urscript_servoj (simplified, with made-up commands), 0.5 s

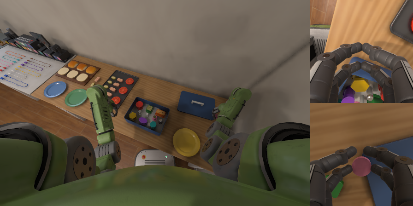R joints 41 17 20 60 122 142 25, 402 -487 62, -20 12 -97, 53 85 -1, 9, tips 18 -14 144, 18 11 143, -18 24 146, -18 -24 146. L joints 18 -24 54 81 122 146 -75, 411 302 124, 0 0 -100, 100 2 0, 0, tips 18 7 146, 18 -6 146, -18 -7 146, -18 6 146. Torso joints 751. Base. Head 0 60. Camera 99 -1 820, 49 0 -87, 0 -100 0
right: servoj([0.7118, 0.2972, 0.3567, 1.0438, 2.1274, 2.4850, 0.4388])
right: rq_move(236)
right: set_thumb([0.018, -0.014, 0.144])
right: set_index([0.018, 0.011, 0.143])
right: set_middle([-0.018, 0.024, 0.146])
right: set_ring([-0.018, -0.024, 0.146])
left: servoj([0.3124, -0.4136, 0.9475, 1.4148, 2.1280, 2.5428, -1.3117])
left: rq_move(255)
left: set_thumb([0.018, 0.007, 0.146])
left: set_index([0.018, -0.006, 0.146])
left: set_middle([-0.018, -0.007, 0.146])
left: set_ring([-0.018, 0.006, 0.146])
set_torso([0.751])
set_base([0.000, 0.000, 0.0000])
set_head([0.0013, 1.0519])

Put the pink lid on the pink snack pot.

right: servoj([0.4485, 0.0349, 0.5996, 1.1675, 1.9281, 2.7752, 0.3615])
right: rq_move(237)
right: set_thumb([0.018, -0.015, 0.144])
right: set_middle([-0.018, 0.011, 0.143])
right: set_ring([-0.018, -0.012, 0.142])
left: servoj([0.3128, -0.4138, 0.9472, 1.4156, 2.1291, 2.5426, -1.3116])
left: set_thumb([0.018, 0.005, 0.144])
left: set_index([0.018, -0.002, 0.144])
left: set_middle([-0.018, -0.003, 0.144])
left: set_ring([-0.018, 0.003, 0.144])
